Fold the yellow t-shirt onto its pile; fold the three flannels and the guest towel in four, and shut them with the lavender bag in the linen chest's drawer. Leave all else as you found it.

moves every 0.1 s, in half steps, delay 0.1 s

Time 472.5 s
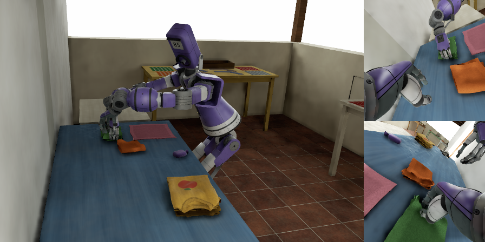C519 R410688706500600501526502403001t516544621i521560624m504559624r487557622e438635791 L416654642499600500573500432030t515476624i521431626m504430626r488430622e505603627

R499514509t502519491
R497512508r500499500
Rt503520490
Ri499482493r500499500
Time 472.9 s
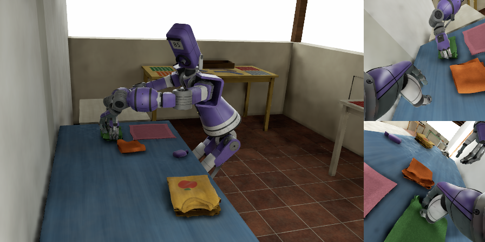C519 R410688707500600501526501403001t516543621i521560625m504558624r487556622e438635792 L416654642499600500573500432030t515476624i521431626m504430626r488430622e505603627

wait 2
Rt503521490
hold
Rm501493497r500499500
hold
R498510506 L497500501
R498502506500502500500 L496502507
R498492506 L494502513
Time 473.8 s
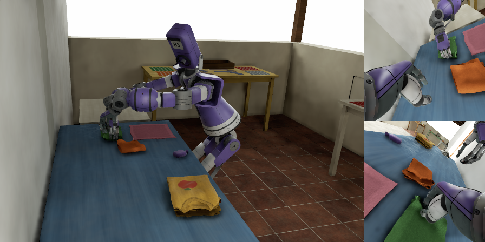C519 R410687708500600501526502403000t515543621i519560625m504558624r487555622e438635792 L416654643499600500573500432030t515476624i521431626m504430626r488430622e504603627

R499486504497500498500 L494504520499502497500
R498480503494500498500 L493504522
R497478508494502498500 L493506524
R496476509492502497500 L492506526
